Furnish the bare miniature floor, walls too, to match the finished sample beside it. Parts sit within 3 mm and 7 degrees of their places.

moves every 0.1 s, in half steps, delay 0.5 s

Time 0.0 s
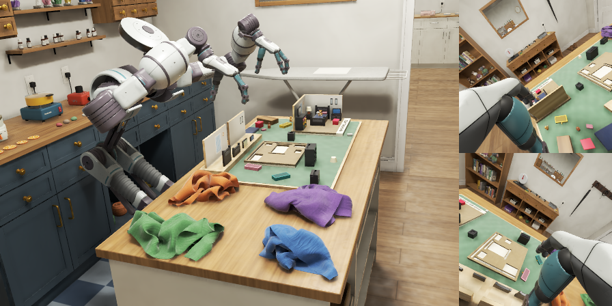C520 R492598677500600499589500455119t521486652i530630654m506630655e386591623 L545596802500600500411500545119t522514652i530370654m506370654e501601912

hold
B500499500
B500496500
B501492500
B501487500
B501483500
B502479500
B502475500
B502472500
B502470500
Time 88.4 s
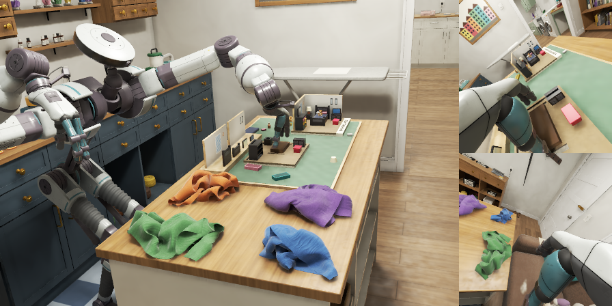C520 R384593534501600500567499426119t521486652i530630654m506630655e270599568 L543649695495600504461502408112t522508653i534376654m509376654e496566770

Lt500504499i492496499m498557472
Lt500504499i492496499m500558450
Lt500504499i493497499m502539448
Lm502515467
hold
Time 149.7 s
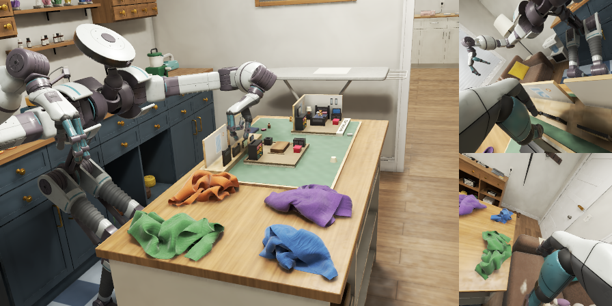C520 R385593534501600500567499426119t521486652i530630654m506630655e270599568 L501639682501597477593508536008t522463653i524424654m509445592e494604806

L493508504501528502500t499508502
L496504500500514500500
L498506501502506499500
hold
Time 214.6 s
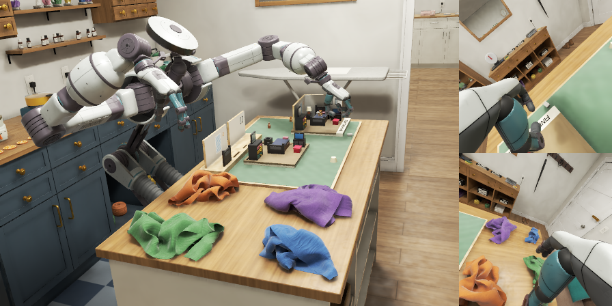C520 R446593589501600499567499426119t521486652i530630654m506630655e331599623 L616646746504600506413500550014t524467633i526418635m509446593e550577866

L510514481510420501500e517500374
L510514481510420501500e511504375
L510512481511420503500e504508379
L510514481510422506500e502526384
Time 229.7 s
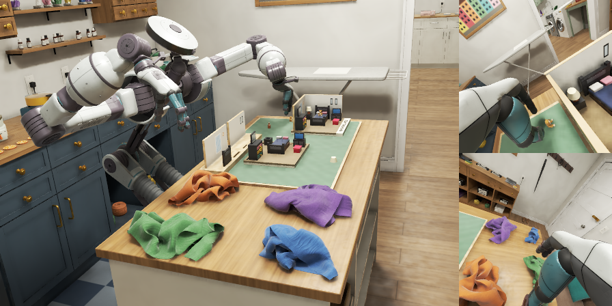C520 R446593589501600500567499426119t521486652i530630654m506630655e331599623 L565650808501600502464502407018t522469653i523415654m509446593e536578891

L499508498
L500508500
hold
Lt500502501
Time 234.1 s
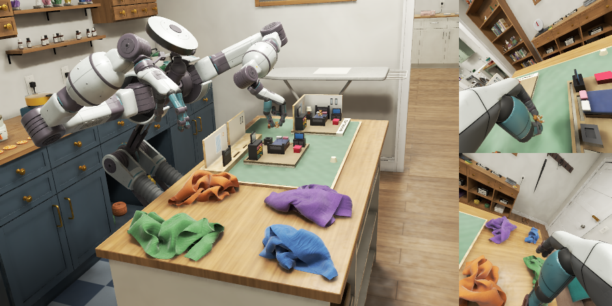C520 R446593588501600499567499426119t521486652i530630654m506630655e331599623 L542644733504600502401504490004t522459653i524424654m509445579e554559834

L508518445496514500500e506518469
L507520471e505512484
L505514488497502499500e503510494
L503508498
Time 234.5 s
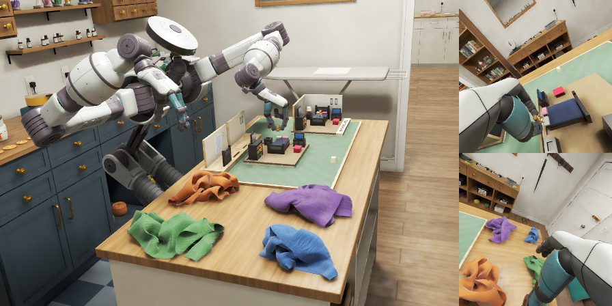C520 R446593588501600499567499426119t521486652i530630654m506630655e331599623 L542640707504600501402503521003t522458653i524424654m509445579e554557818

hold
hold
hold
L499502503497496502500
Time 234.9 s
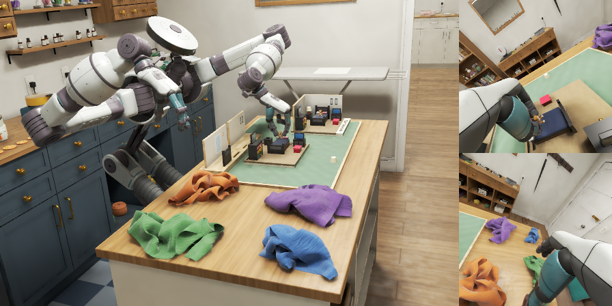C520 R446593588501600500567499426119t521486652i530630654m506630655e331599623 L543643697503600500404503529003t522458653i524424654m509445579e554560810

L497504506496492505500
L498510505
L498514501498498501500
L499516498
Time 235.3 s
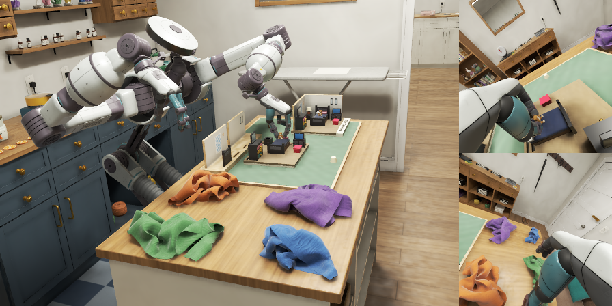C520 R446593589501600500567499426119t521486652i530630654m506630655e331599623 L543644697504600499404504529003t522458653i524424654m509445579e555561810

L500512500
L500508500
L500506500
hold
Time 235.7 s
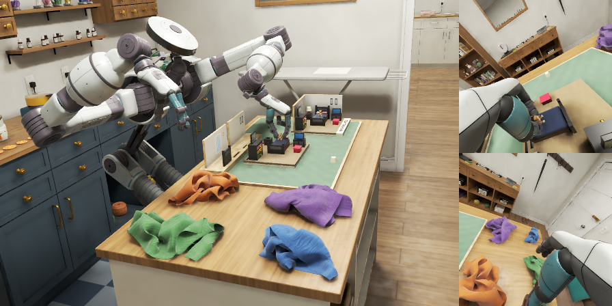C520 R446593589501600500567499426119t521486652i530630654m506630655e331599623 L543646698501600497403502526003t522458653i524424654m509445579e555562811

hold
L500504500t500495499i501505499m500499500
L500502500t500498500i500502500m500499500
Lt500501500i500499500m500501500
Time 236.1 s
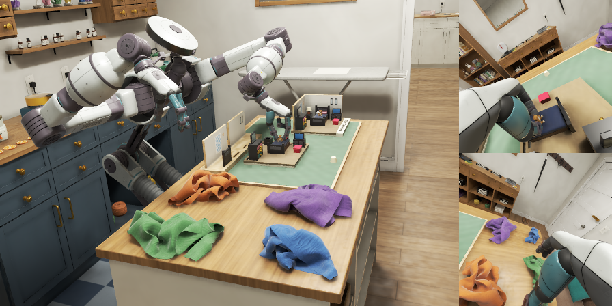C520 R446593588501600500567499426119t521486652i530630654m506630655e331599623 L542648697502600497403503526003t522458653i524424654m509445579e556564811

L501502502m500501500
Lt500501500i500499500
L500498500t500501500i500499500
L500482500t500503500i499497500e495484503
L499466503500502500500t500508500i499493500m500500504
L499464519500510500500t500507500i499494500m500500507
L498474542500522500500i500497500m500500507
L501490572500542500500m499500508e500508624
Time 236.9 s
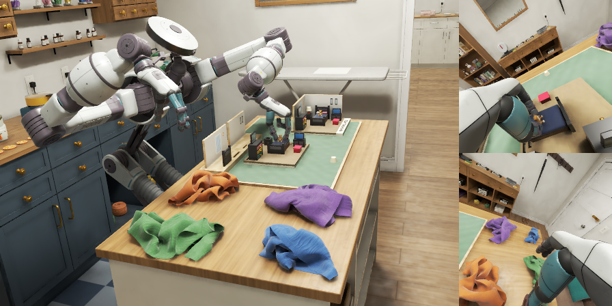C520 R446593588501600500567499426119t521486652i530630654m506630655e331599623 L543648697502600497403502526005t521460653i524423655m509445579e556564811

L502502595500560500500m499500507e494526661
L501508605500572500500m500501504e483542683
L499508601500576500500m500500503e470548686
L498508588500574500500e462546663
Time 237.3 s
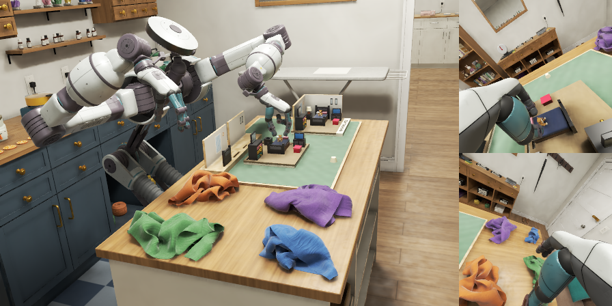C520 R445593588501600500567499426119t521486652i530630654m506630655e331599623 L542642699502600497404502529014t521466653i523417655m509446583e555561814

L499506576500568500500e459544632
L499508569500564500500e458536610
L502508565500560500500
L503506563501558502500
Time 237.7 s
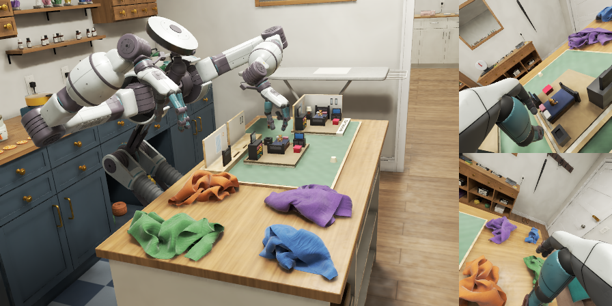C520 R446593589501600500567499426119t521486652i530630654m506630655e331599623 L542642716501600497422503563016t521468653i523416655m508446591e554565844

L501506564501558502500e473564563
L501506564501560502500e479584557
L500508566501560502500e482582546
L501508572501564502500e479556537
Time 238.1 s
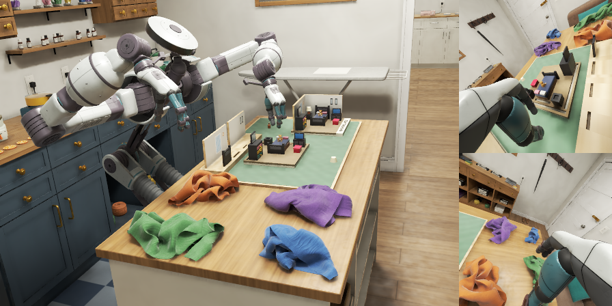C520 R446593588501600500567499426119t521486652i530630654m506630655e331599623 L542643733502600497463503593016t521468653i523416655m508446592e546574873

L501508580503568501500e481538531
L498506588503572501500e482524526
L498510595504572503500e483518523
L502510590504562503500
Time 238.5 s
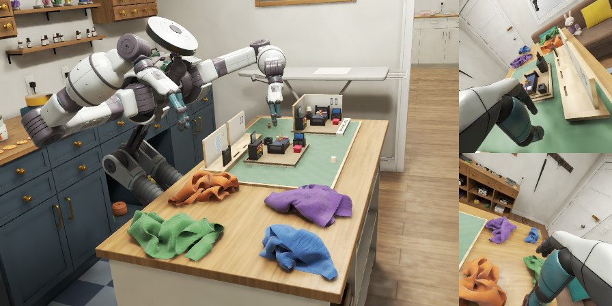C520 R446593588501600500567499426119t521486652i530630654m506630655e331600623 L542644746502600497504503600016t521468653i523416655m508446592e540586888

L503514579504548503500
L500514553504532503500
L499510523
L499508507503506501500
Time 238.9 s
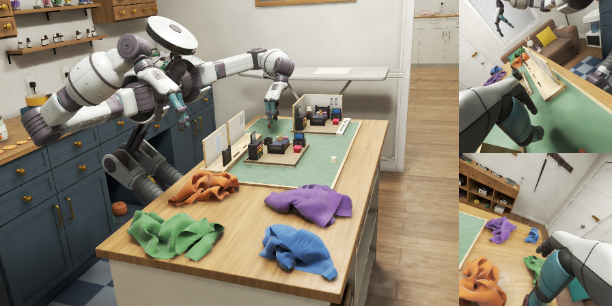C520 R446593589501600500567499426119t521486652i530630654m506630655e331599623 L542646763501600497550502586016t521468653i523416655m508446592e535595895

L501506502503502501500
hold
L500502500
hold
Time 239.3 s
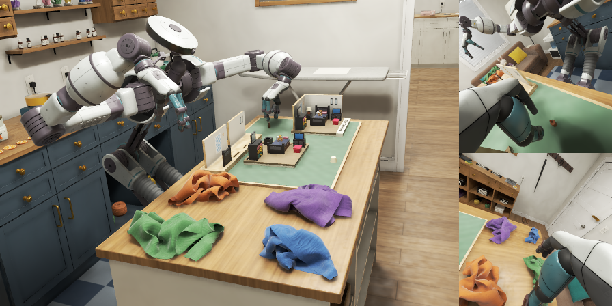C520 R446593589501600500567499426119t521486652i530630654m506630655e331599623 L542648779500600497577502563016t521468653i523416655m508446592e531598900

hold
L491508512
L481518524501500502500
L483538523
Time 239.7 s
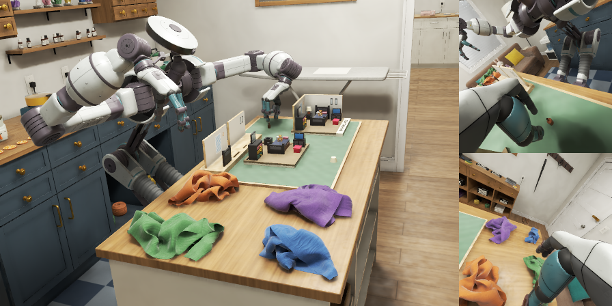C520 R446593588501600500567499426119t521486652i530630654m506630655e331599623 L542649780499600498579502561016t521468653i523416655m508446592e532598900

L491550512501500502500
L497544504
L500524500
L500510500
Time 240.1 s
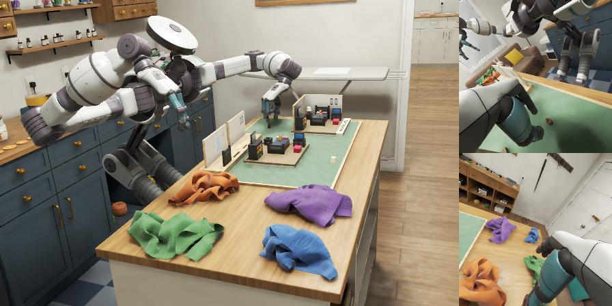C520 R446593588501600500567499426119t521486652i530630654m506630655e331599623 L542650781499600498579502561016t521468653i523416655m508446592e531599900

hold
hold
L500506500t501499500
hold
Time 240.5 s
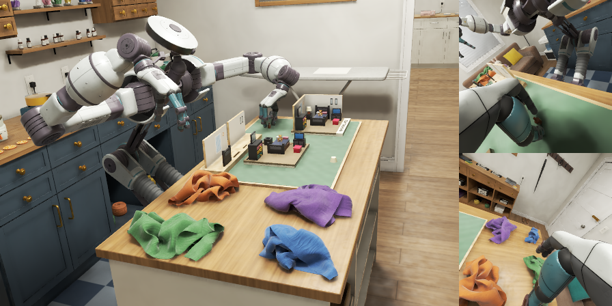C520 R446593589501600500567499426119t521486652i530630654m506630655e331599623 L539659784498600499579502562016t521468653i523416655m508446592e528601903

hold
L500500500499500503500e499492503
L500494500497500504500
L502494499
hold
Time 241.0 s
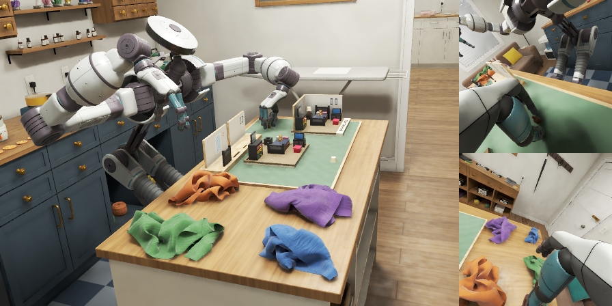C520 R446593588501600500567499426119t521486652i530630654m506630655e331599623 L539660784498600499579502562016t521468653i523416655m508446592e529602903

hold
hold
Lt500497500i500503500
Lt500496500i500504500
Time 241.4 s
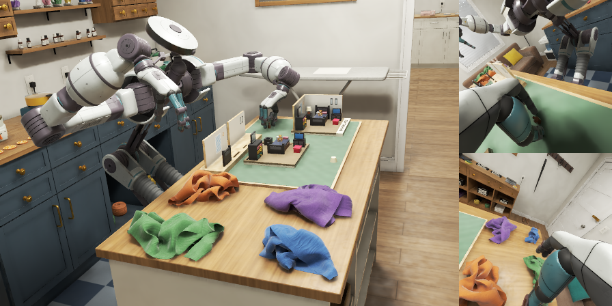C520 R446593588501600500567499426119t521486652i530630654m506630655e331599623 L539659784497600498579503562016t522467653i523416655m508446592e529600903

Lt500496500i500504500
Lt499496500i500504500
Lt499496500i500504500
Lt500496500i501504500
Lt500496500i500504500
Lt500496500i500504500
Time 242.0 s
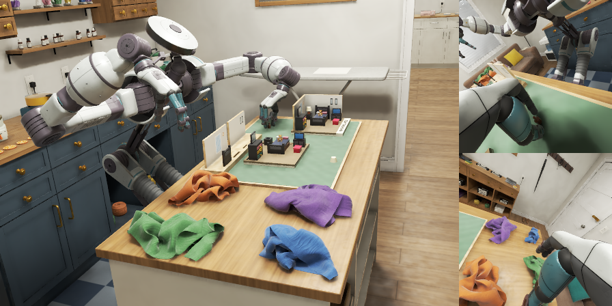C520 R446593588501600500567499426119t521486652i530630654m506630655e331599623 L539659784497600498579504562012t522465653i523418655m508446592e529600903

Lt500496500i500504500
Lt500499500i500501500
Lt501496499i501504499m500500499
Lt501493497i501507497m500501496
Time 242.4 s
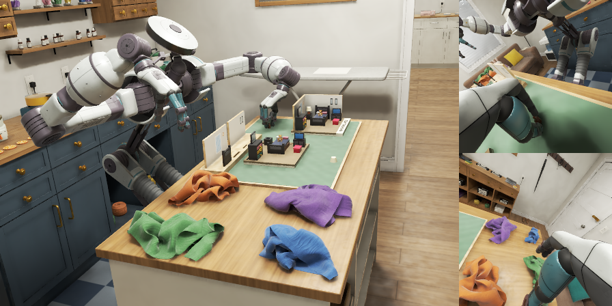C520 R446593588501600500567499426119t521486652i530630654m506630655e331599623 L539659784497600498579504562005t521460653i524423655m508446593e529600903

L500494496t501492497i501509497
L497480486500502500500t501491497i502509497m500500496
L495472462499506498500i501509498m500500496
L491474430495510496500m500500496
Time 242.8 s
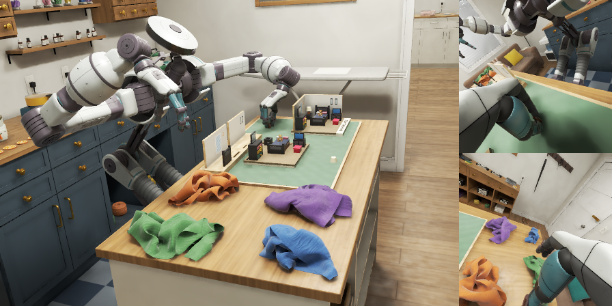C520 R446593588501600500567499426119t521486652i530630654m506630655e331599623 L539659784497600498579504562002t521458654i524425655m508446593e529600903

L488478399492516493500m500500496e563484424
L486480380491520491500e574484402
L484478369487524489500m500500496e575486388
Re500502500 L483478367484528488500e568486380
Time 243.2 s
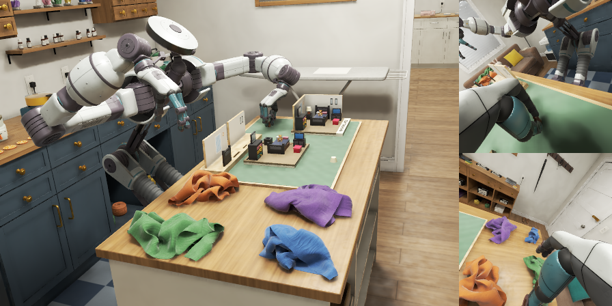C520 R446593589501600499567499426119t521486652i530630654m506630655e331599623 L539656782497600498579504561000t521457653i524427654m508446588e529600902

L483474370484528488500m500500497e559484380
L484474372483526491500m500499498e551488378
L485482382484522493500e541496388
L487484395487518493500m500498498e531496403
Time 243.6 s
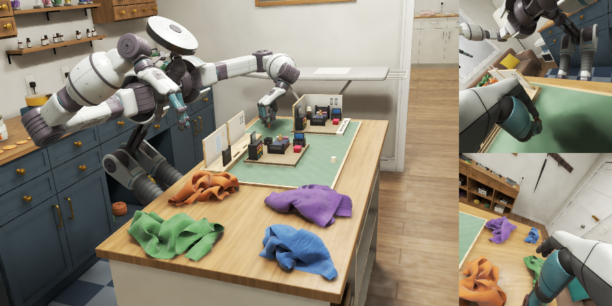C520 R446593589501600499567499426119t521486652i530630654m506630655e331599623 L536651760502600493586502550000t521457653i524427655m509446584e542597887

L491488414490514494500e522494419
L494492432491510496500
L495500455495506498500
L496506477
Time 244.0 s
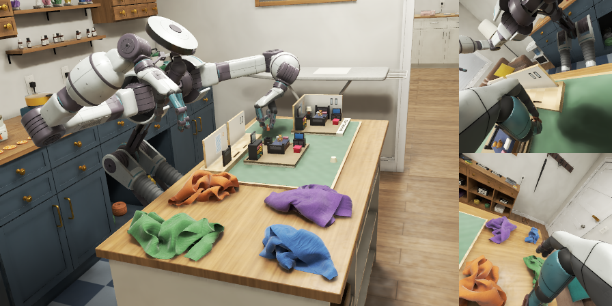C520 R446593589501600499567499426119t521486652i530630654m506630655e331599623 L532646732506598482595500532000t521457653i524427655m509446580e555594861

L500508491
hold
L500502500
hold
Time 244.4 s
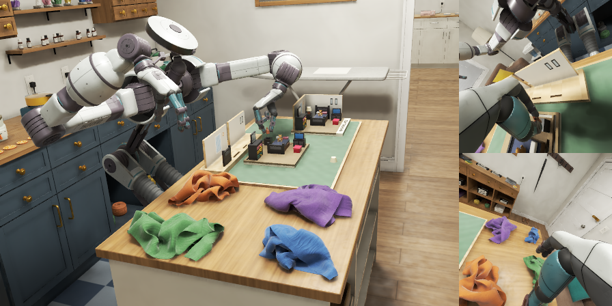C520 R446593588501600500567499426119t521486652i530630654m506630655e331599623 L531644715507597475597498523001t521457653i524427655m509444579e560593842

hold
L503508501497500504500
L504516500497500506500
L504516500
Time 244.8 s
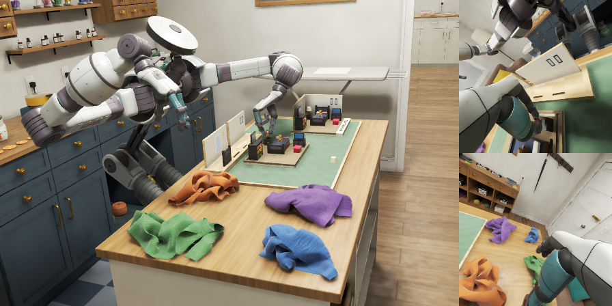C520 R446593589501600500567499426119t521486652i530630654m506630655e331599623 L530645713507596475597499522001t521457653i524427655m509444579e561595839

L501510502
L497504504
L497502506503500501500
L500502500515502506500e504488475
L504502491526502510500
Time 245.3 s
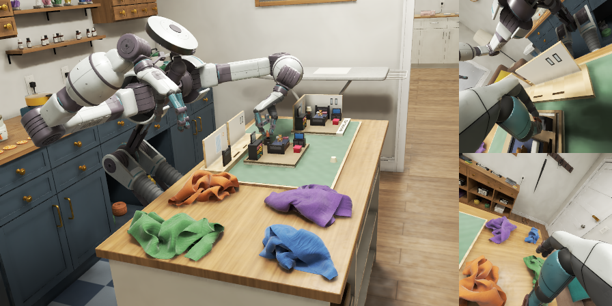C520 R446593588501600500567499426119t521486652i530630654m506630655e331599623 L531647712505596473597501522001t521457653i524427655m509444579e561597840

L506504483535502513500
L506504483535502513500t503491498
L503504489521502509500
L501504497508500502500
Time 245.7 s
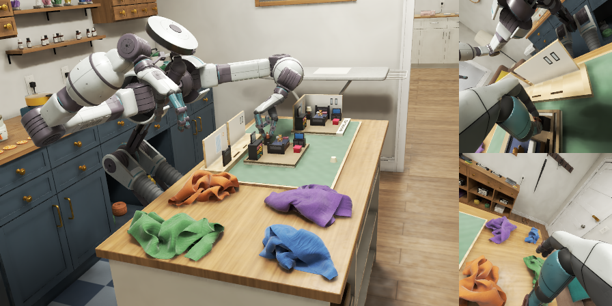C520 R446593588501600500567499426119t521486652i530630654m506630655e331599623 L530648713504596474597502522001t521457653i524427655m509444579e561598840

hold
hold
hold
Lt501494499i501506498
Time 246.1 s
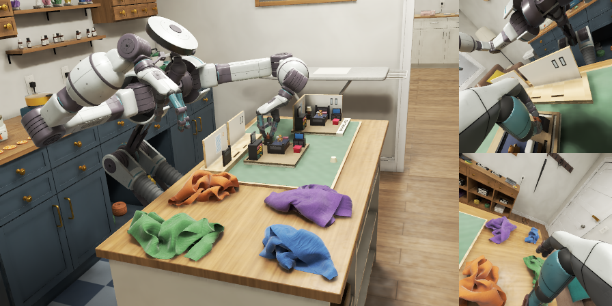C520 R446593588501600500567499426119t521486652i530630654m506630655e331599623 L531648712496600495598505522001t521457653i524427655m509444579e562595827

Lt500498499i500502499
Lt500501500i500499500
hold
L502504499t500502500
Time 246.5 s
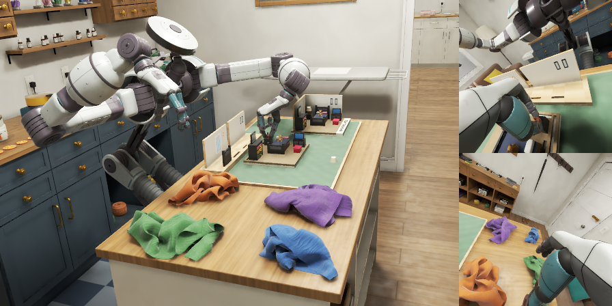C520 R446593589501600499567499426119t521486652i530630654m506630655e331599623 L531648712495600499597505522001t522457653i524427655m509444579e562595825

Li500499500
Lt500504500i499497499
Lt501509500i499493499m500502503
Lt501514501i499490500m500501504
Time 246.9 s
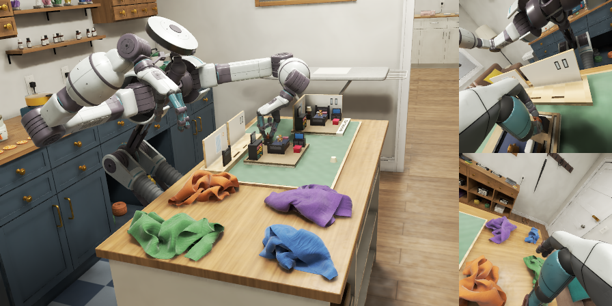C520 R446593589501600500567499426119t521486652i530630654m506630655e331599623 L531649711495600499597505522002t521457653i524426655m509444579e562595825

Lt501518500i499489500m500501510
Lt500516500i499493500m500501509
Lt499504500m500500504
Lt499497500m500500503
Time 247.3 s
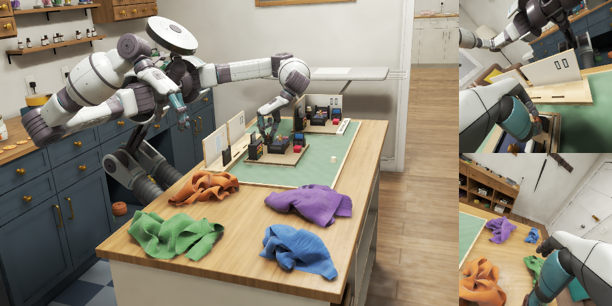C520 R446593588501600500567499426119t521486652i530630654m506630655e331599623 L531649711495600499597505522004t521458652i524424655m509444579e562595824

Lm500500503
Lm500500503
Lm500500503
L500496500
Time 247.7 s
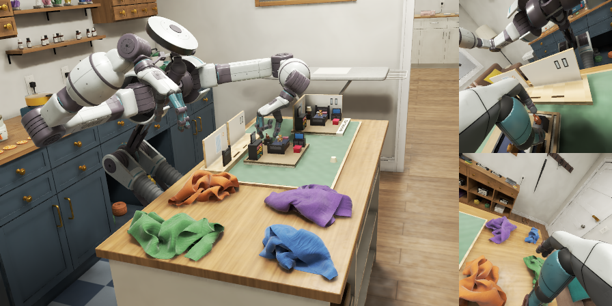C520 R446593588501600500567499426119t521486652i530630654m506630655e331599623 L531649711495600498597505522028t522478653i522412654m509446589e562595825

L500478500e499484498
L503458498e498472497
L517446486500496500500e498472492
L535450469500488500500e498476480
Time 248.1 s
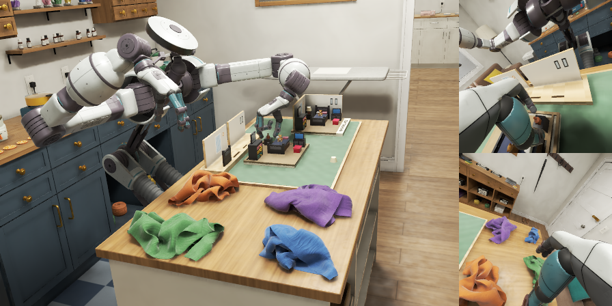C520 R446593588501600500567499426119t521486652i530630654m506630655e331599623 L531649711495600498597505522024t521473653i522411654m509446591e562595825

L563468444500478500500e499486466
L585490423500470500500e500492450
L600508412502460499500e499498441
L604516408501454497500e497500442
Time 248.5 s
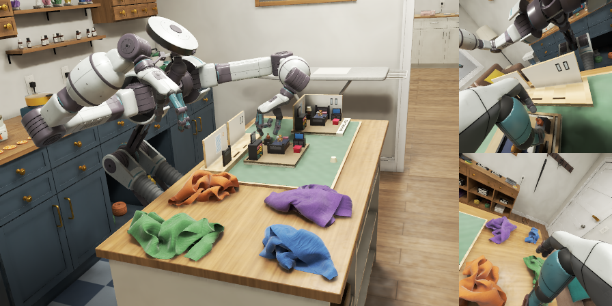C520 R446593588501600500567499426119t521486652i530630654m506630655e332599623 L532645711495600498597505522024t521473653i522411654m509446593e562592825

L604520408500450496500e496502443
L604522408500448496500e494502439
L604522408500448496500e491500434
L604524408500450496500e488502424
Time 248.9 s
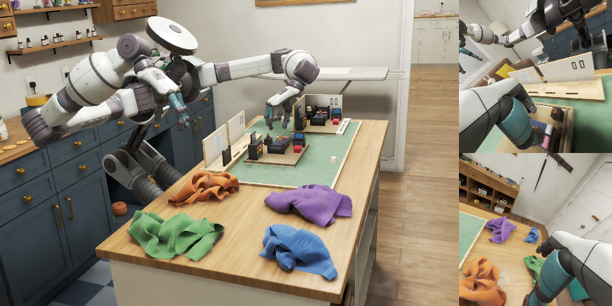C520 R445593589501600499567499426119t521486652i530630654m506630655e332600623 L543637701495600498593506536024t521473653i522411654m509446593e562589817

L603522409500454496500e483506416
L597526414500460496500e479516409
L578534429500470496500e477524421
L554538449500478496500e482524439
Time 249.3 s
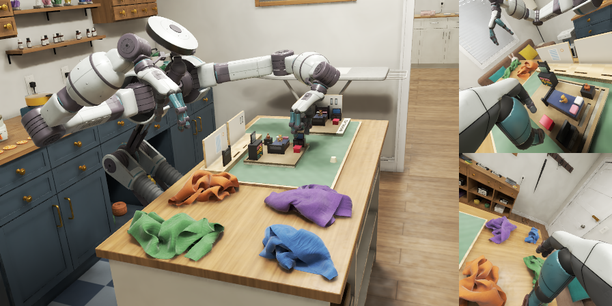C520 R446593589501600499567499426119t521486652i530630654m506630655e331599623 L565641681496600498576504565024t521473653i522411654m509446593e561589804

L531532474e489518467
L513520490498496497500e497508490
L503510498
hold
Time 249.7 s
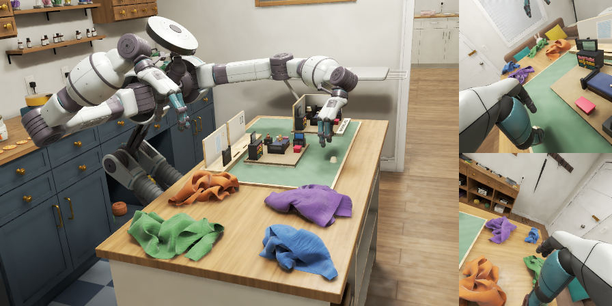C520 R446593589501600499567499426119t521486652i530630654m506630655e332599623 L587645662497600498550503586024t521473653i522411654m509446593e557591785

hold
hold
hold
hold
